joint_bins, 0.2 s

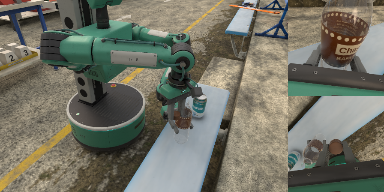R joints -47 135 48 80 119 -87 -128, 647 -393 238, 1 0 -100, -49 -87 0, 32. L joints 93 -6 -111 82 11 -45 102, 659 -285 82, 73 -61 -31, -64 -77 0, 62. Torso joints 160. Camera 795 -908 673, -39 73 -57, 88 47 0

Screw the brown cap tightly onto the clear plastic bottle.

129 138 139 139 132 126 106 0 128 128 128 128 128 128 128 132 128
